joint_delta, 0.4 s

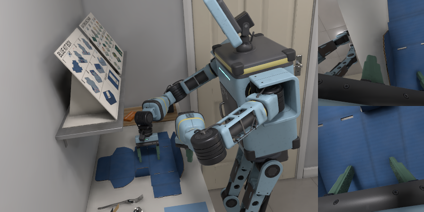R joints 66 14 -70 75 66 -80 -35, 487 -10 887, 0 26 -96, 100 0 0, 80. L joints 89 38 -102 127 -106 79 -25, 303 122 944, 0 -4 -100, 89 -45 2, 0. Torso joints 516. Base. Camera 456 1231 1759, -3 -90 -43, -99 9 -11

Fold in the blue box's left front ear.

R494499495495495508495501 L466517444490401472471501 B500500500
